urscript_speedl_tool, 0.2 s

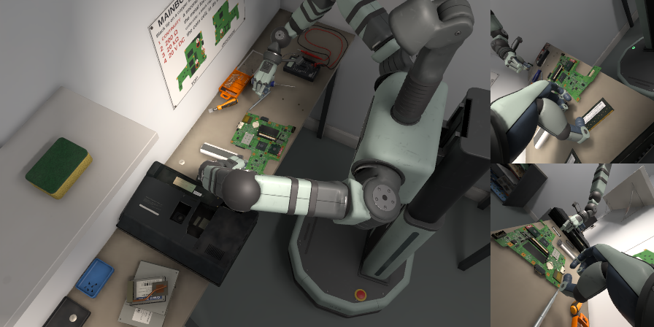R 21 1138 899, -16 94 -30, -47 -34 -82, 6, tips 14 26 90, 15 53 92, 5 37 63, -9 34 56. L -66 1186 608, 1 100 0, -55 0 -83, 24, tips 14 -14 91, 13 -65 91, 5 -36 63, -8 -34 56. Base. Camera 1971, -3 87 49, 100 4 0

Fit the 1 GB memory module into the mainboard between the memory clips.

speedl(in_tool([0.000, 0.000, 0.000, 0.00, 0.00, 0.00]), a=5) # right
rq_move(236) # right
set_thumb([0.000, 0.000, 0.000]) # right
set_index([0.000, 0.000, 0.000]) # right
set_middle([0.000, 0.000, 0.000]) # right
set_ring([0.000, 0.000, 0.000]) # right
speedl(in_tool([0.044, 0.041, 0.103, -0.01, -0.01, 0.14]), a=5) # left
rq_move(177) # left
set_thumb([0.000, 0.000, 0.000]) # left
set_index([0.000, 0.000, 0.000]) # left
set_middle([0.000, 0.000, 0.000]) # left
set_ring([0.000, 0.000, 0.000]) # left
set_base([0.000, 0.000, 0.00])
